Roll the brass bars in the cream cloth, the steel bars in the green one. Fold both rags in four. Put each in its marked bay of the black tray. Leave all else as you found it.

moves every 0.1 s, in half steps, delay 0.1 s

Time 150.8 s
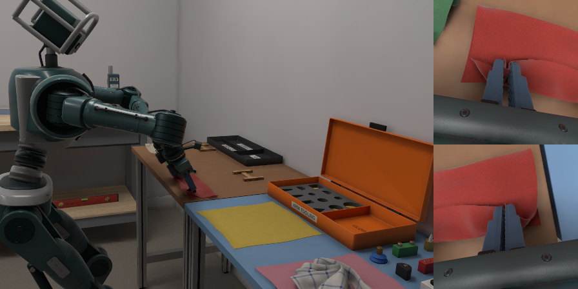C513 R484623617543589518539500408002e469553535 L468623656543588518539500408008e408555708

R515500507 L515500507 B491500500
R513500504 L513500506 B492500500
R512500504 L511500506 B494500500
R510500504 L510500504 B495500500
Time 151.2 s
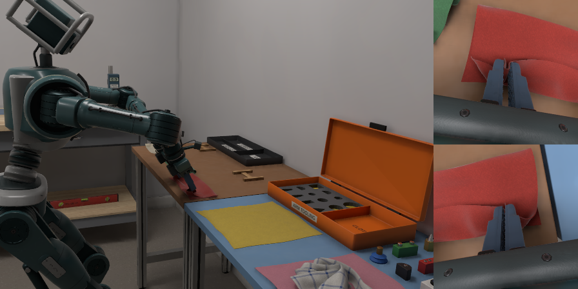C513 R484623617543588518539500408002e466553535 L468623656543588518539500408008e405555706

R508502503 L508500503 B496500500
Le502494498
R502500500 L502498500
L502500500
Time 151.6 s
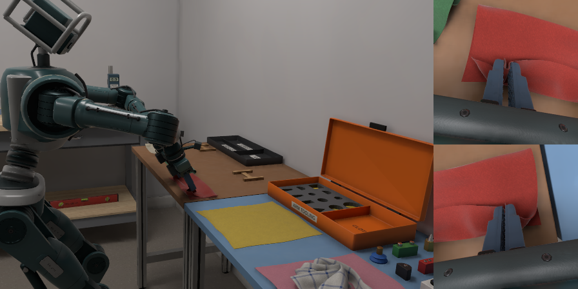C513 R484623617543588518539500408002e465553535 L468623656544588518539500408008e404554705

hold
hold
R513482506500500498500 L513482506500500498500
R527466510501500496500 L525464510501500496500
